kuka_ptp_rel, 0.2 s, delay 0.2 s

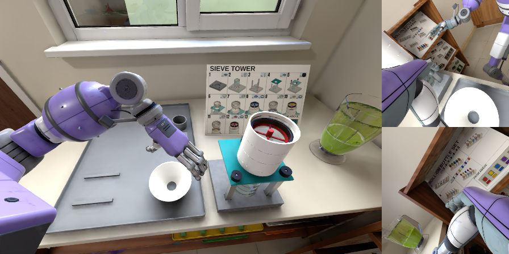R joints -38 16 4 130 67 41 43, 264 -315 94, 98 21 0, 21 -98 0, 96, tips 15 -12 123, 21 106 124, 4 106 125, -13 107 122. L joints 59 59 -27 124 100 -85 -47, 364 175 141, -1 -1 -100, 12 99 -1, 96, tips 15 36 106, 21 -130 107, 4 -131 108, -13 -131 105. Torso joints 397. Base. Head 24 43. Camera 173 34 502, 66 30 -69, 41 -91 0

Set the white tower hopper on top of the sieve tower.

L: PTP_REL {A1 -1.85, A2 0.27, A3 -0.38, A4 -0.20, A5 -1.19, A6 1.33, A7 -1.84}
